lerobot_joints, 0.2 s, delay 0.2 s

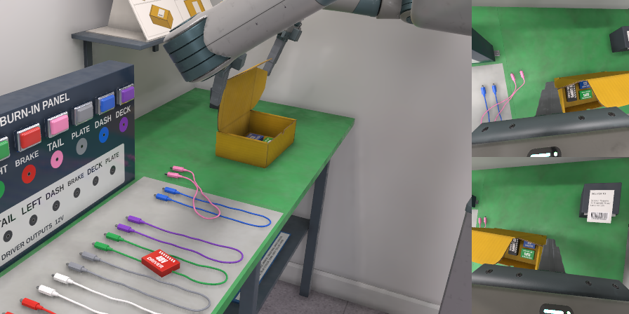R joints 40 45 -45 89 65 -73 20, 666 -308 191, 23 29 -93, 17 -95 -25, 0. L joints 50 26 -73 105 41 -79 84, 604 43 191, 32 -19 -93, 17 -95 25, 0. Torso joints 930. Base. Camera -193 1144 629, 50 -77 -40, -82 -57 7
{"right_j1.pos": 40.0, "right_j2.pos": 44.5, "right_j3.pos": -45.5, "right_j4.pos": 88.5, "right_j5.pos": 64.7, "right_j6.pos": -72.8, "right_j7.pos": 20.3, "right_grip.pos": 0, "left_j1.pos": 50.4, "left_j2.pos": 26.4, "left_j3.pos": -73.1, "left_j4.pos": 104.6, "left_j5.pos": 41.2, "left_j6.pos": -79.1, "left_j7.pos": 83.9, "left_grip.pos": 0, "t1.pos": 929.8, "forward.pos": 0.0, "left.pos": 0.0, "turn_left.pos": 0.0}

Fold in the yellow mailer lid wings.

{"right_j1.pos": 37.2, "right_j2.pos": 46.1, "right_j3.pos": -45.4, "right_j4.pos": 94.8, "right_j5.pos": 63.7, "right_j6.pos": -72.8, "right_j7.pos": 24.7, "right_grip.pos": 0, "left_j1.pos": 49.0, "left_j2.pos": 24.5, "left_j3.pos": -73.7, "left_j4.pos": 107.0, "left_j5.pos": 38.9, "left_j6.pos": -81.2, "left_j7.pos": 87.2, "left_grip.pos": 1, "t1.pos": 929.8, "forward.pos": 0.0, "left.pos": 0.0, "turn_left.pos": 0.0}
